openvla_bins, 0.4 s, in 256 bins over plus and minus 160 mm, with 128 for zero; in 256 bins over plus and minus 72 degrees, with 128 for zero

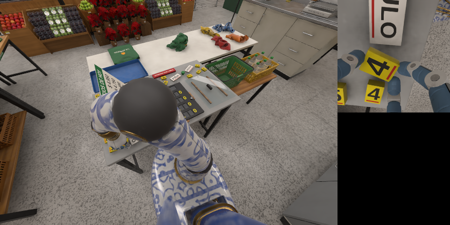R -247 183 627, -1 56 83, 12 83 -55, 36, tips 0 -49 147, 12 7 149, -12 8 149. Base. Camera 670, 0 -55 -84

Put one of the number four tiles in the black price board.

165 100 121 128 161 179 37 128 128 128 128 128 128 128 128 128 128 128 128
